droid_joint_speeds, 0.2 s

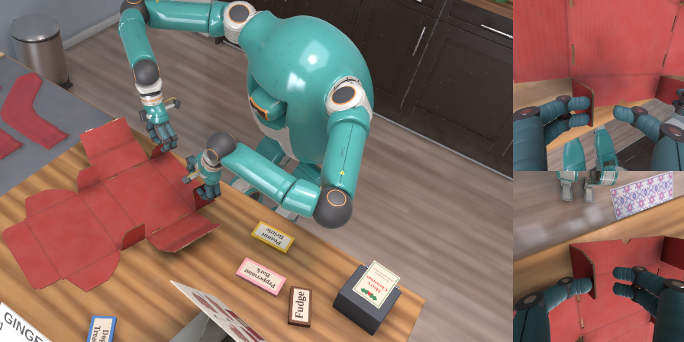R joints 92 69 -64 119 93 -71 -21, 444 -106 65, 0 33 -94, -2 94 33, 25, tips 0 -17 126, 12 26 131, -12 26 131. L joints 89 62 -58 118 -90 75 -16, 442 75 69, -1 -35 -94, 1 -94 35, 29, tips 0 27 129, 12 -19 129, -12 -19 129. Torso joints 392. Base. Camera 1001 817 1128, -50 -48 -72, -77 63 12

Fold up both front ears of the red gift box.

[-0.14, -0.20, -0.06, -0.05, -0.20, 0.24, 0.07, 0.73, 0.000, -0.026, 0.009, 0.000, 0.000, 0.000, 0.000, 0.000, 0.000, -0.03, -0.18, -0.18, -0.06, -0.20, -0.24, 0.08, 0.72, 0.000, 0.000, 0.000, 0.000, -0.022, 0.004, 0.000, -0.018, 0.003, -0.001, 0.000, 0.000, 0.00]
